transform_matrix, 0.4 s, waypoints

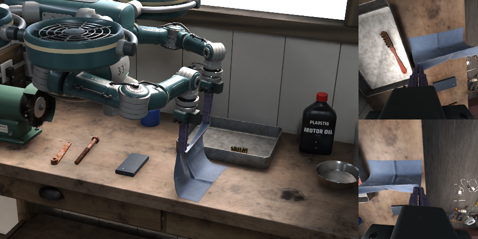R 320 30 1034, -7 5 -100, -19 -98 -4, 2. L 321 264 1035, -6 -7 -100, -19 -98 8, 2. Camera 831 -1494 1861, -30 86 -42, 94 34 2
right matrix: 0.980 -0.189 -0.067 0.320 -0.185 -0.981 0.053 0.030 -0.076 -0.040 -0.996 1.034; gripper: 0.002
left matrix: 0.981 -0.185 -0.056 0.321 -0.189 -0.980 -0.069 0.264 -0.042 0.078 -0.996 1.035; gripper: 0.002

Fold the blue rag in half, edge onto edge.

right matrix: 0.973 -0.192 -0.126 0.260 -0.186 -0.981 0.065 0.030 -0.136 -0.040 -0.990 0.976; gripper: 0.005
left matrix: 0.981 -0.184 -0.061 0.262 -0.188 -0.980 -0.062 0.265 -0.048 0.072 -0.996 0.977; gripper: 0.005
